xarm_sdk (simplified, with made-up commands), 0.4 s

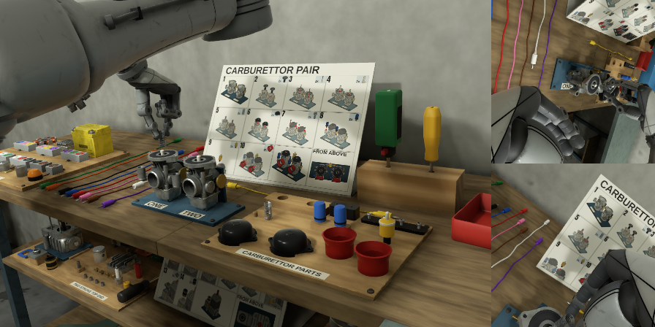R 622 125 986, 0 -1 -100, 100 -1 0, 2, tips 16 38 134, 17 64 135, 7 48 71, -11 44 64. L 576 362 1089, -58 -80 18, -27 39 88, 22, tips 15 -31 134, 25 -69 136, 6 -70 135, -11 -70 131. Base. Camera -33 -636 1204, 74 60 -30, 61 -79 -8
right.set_servo_cartesian([622.5, 125.2, 986.2, 180.0, 0.4, 89.6])
right.set_gripper_position(17)
right.move_thumb(16.4, 37.7, 134.2)
right.move_index(17.1, 64.4, 135.1)
right.move_middle(7.1, 47.6, 71.5)
right.move_ring(-10.6, 44.3, 64.2)
left.set_servo_cartesian([575.9, 361.9, 1088.6, 78.4, -26.0, -30.7])
left.set_gripper_position(180)
left.move_thumb(15.4, -31.4, 134.4)
left.move_index(24.8, -69.0, 135.6)
left.move_middle(6.3, -70.0, 135.4)
left.move_ring(-11.2, -70.2, 131.3)
base.move(0.0, 0.0, 0.0)

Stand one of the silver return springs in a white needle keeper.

right.set_servo_cartesian([622.4, 128.7, 986.2, 179.7, 0.1, 89.7])
right.set_gripper_position(0)
right.move_thumb(17.2, 43.3, 132.8)
right.move_index(17.9, 59.4, 133.8)
right.move_middle(7.0, 47.5, 71.3)
right.move_ring(-10.6, 44.3, 64.1)
left.set_servo_cartesian([575.9, 360.8, 1089.0, 78.5, -26.0, -30.7])
left.set_gripper_position(181)
left.move_thumb(15.5, -31.8, 135.2)
left.move_index(24.8, -69.2, 135.6)
left.move_ring(-11.2, -70.5, 131.3)
base.move(0.0, 0.2, 0.0)
